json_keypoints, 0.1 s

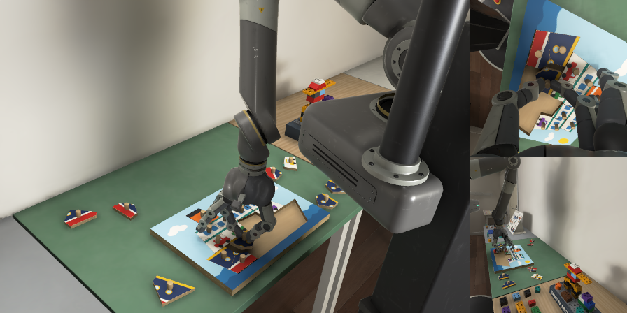R 284 168 60, 0 0 -100, 76 64 0, 7, tips 0 -18 175, 30 98 175, 0 12 178, -30 95 175. Base. Camera -436 630 782, 74 -43 -52, -45 -89 9
{"arm": {"points": [284.6, 168.2, 179.9, 274.1, 159.3, 59.9, 294.9, 176.8, 59.9], "thumb": [0.0, -18.3, 175.0], "index": [30.3, 97.9, 175.4], "middle": [0.0, 12.1, 177.6], "ring": [-30.3, 95.2, 175.5]}, "base": [0.0, 0.0, 0.000]}

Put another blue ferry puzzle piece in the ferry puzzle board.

{"arm": {"points": [284.8, 169.4, 178.8, 278.0, 162.6, 58.8, 293.4, 175.4, 58.8], "thumb": [0.0, -10.8, 172.2], "index": [30.3, 98.3, 175.2], "middle": [0.0, -1.9, 171.6], "ring": [-30.3, 95.3, 175.4]}, "base": [-0.1, 0.0, 0.000]}
